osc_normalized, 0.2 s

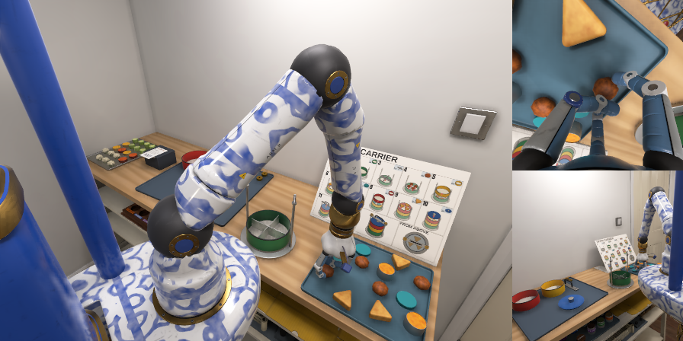R 433 -98 30, 0 0 -100, -29 96 0, 42, tips 0 23 116, 28 16 147, -28 16 147. Base. Camera -55 -352 648, 54 68 -50, 78 -63 0

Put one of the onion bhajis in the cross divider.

[0.000, 0.000, 0.000, 0.000, 0.000, 0.000, 0.40, 0.000, 0.000, -0.008, 0.000, 0.000, 0.000, 0.000, 0.000, 0.000, 0.000, 0.000, 0.000]
